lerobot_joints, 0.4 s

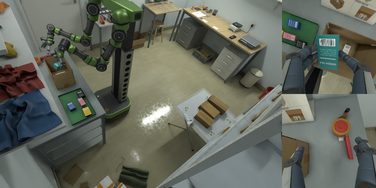R joints 36 11 99 53 -103 57, 571 -410 191, 57 0 -82, 0 -100 0, 126, tips 0 -75 145, 12 74 146, -12 74 147. L joints -31 17 113 16 -92 136, 529 -48 280, 26 11 -96, 26 -96 -4, 46, tips 0 31 145, 12 -33 147, -12 -30 146. Torso joints 715. Base. Camera 698 1181 1333, -47 -43 -77, -80 58 16
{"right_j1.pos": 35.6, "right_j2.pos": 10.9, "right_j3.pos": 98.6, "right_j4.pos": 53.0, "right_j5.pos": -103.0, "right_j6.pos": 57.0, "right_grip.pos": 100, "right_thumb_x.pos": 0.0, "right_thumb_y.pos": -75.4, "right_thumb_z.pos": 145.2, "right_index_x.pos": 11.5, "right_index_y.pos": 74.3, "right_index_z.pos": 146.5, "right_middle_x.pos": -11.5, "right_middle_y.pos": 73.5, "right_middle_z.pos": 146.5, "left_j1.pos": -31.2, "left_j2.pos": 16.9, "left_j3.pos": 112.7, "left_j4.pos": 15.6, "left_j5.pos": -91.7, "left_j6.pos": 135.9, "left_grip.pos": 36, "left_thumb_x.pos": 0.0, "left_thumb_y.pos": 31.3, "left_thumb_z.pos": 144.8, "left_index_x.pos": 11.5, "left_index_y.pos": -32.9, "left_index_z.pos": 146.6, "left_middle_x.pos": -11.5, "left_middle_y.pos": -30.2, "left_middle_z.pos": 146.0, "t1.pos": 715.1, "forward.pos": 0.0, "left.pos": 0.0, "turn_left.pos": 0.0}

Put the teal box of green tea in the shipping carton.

{"right_j1.pos": 35.6, "right_j2.pos": 10.9, "right_j3.pos": 98.7, "right_j4.pos": 53.0, "right_j5.pos": -103.0, "right_j6.pos": 57.1, "right_grip.pos": 100, "right_thumb_x.pos": 0.0, "right_thumb_y.pos": -76.0, "right_thumb_z.pos": 145.1, "right_index_x.pos": 11.5, "right_index_y.pos": 73.4, "right_index_z.pos": 146.6, "right_middle_x.pos": -11.5, "right_middle_y.pos": 73.3, "right_middle_z.pos": 146.8, "left_j1.pos": -35.2, "left_j2.pos": 24.7, "left_j3.pos": 92.8, "left_j4.pos": 19.2, "left_j5.pos": -95.7, "left_j6.pos": 129.8, "left_grip.pos": 24, "left_thumb_x.pos": 0.0, "left_thumb_y.pos": 14.5, "left_thumb_z.pos": 140.8, "left_index_x.pos": 11.5, "left_index_y.pos": -17.1, "left_index_z.pos": 143.7, "left_middle_x.pos": -11.5, "left_middle_y.pos": -18.2, "left_middle_z.pos": 143.2, "t1.pos": 715.1, "forward.pos": 0.1, "left.pos": 0.0, "turn_left.pos": 0.0}
